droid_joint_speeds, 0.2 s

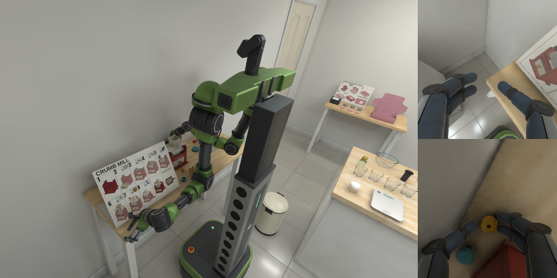R joints -18 6 98 16 -59 159, 561 -35 22, 12 8 -99, -80 -58 -14, 31, tips 0 -25 145, 12 23 146, -12 23 146. L joints 101 -11 113 56 -107 41, 170 592 46, 41 50 -77, 78 -63 0, 32, tips 0 25 145, 12 -24 146, -12 -24 147. Torso joints 712. Base. Camera -421 886 981, 49 -69 -53, -76 -64 11

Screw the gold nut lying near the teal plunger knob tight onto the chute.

[0.00, 0.00, 0.00, 0.00, 0.00, 0.00, 0.82, 0.000, 0.012, -0.001, 0.000, -0.007, 0.000, 0.000, -0.010, -0.002, 0.00, 0.00, 0.00, 0.00, 0.00, 0.00, 0.75, 0.000, 0.000, 0.000, 0.000, 0.000, 0.000, 0.000, 0.000, 0.000, 0.000, 0.000, 0.000, 0.00]
